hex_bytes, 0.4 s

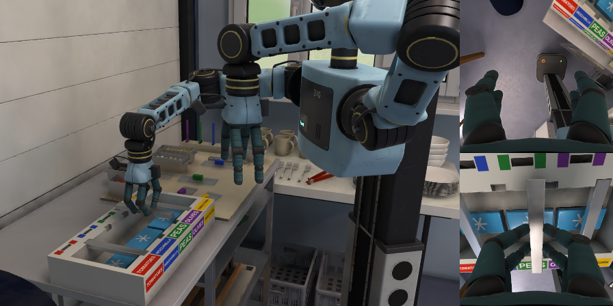R -221 504 1054, 1 100 1, 36 -2 93, 15, tips 19 -16 130, 19 16 130, -19 16 130, -19 -16 130. L 23 281 779, 0 100 0, -19 0 98, 112, tips 19 66 131, 19 -66 131, -19 -66 131, -19 66 131. Base. Camera 619, 0 32 95, 100 -1 0

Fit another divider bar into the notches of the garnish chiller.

7FA6538DF7FF8057C9FF28008008008008008008008008008008008008007F58027F97FC800000800800800800800800800800800800800800800800800
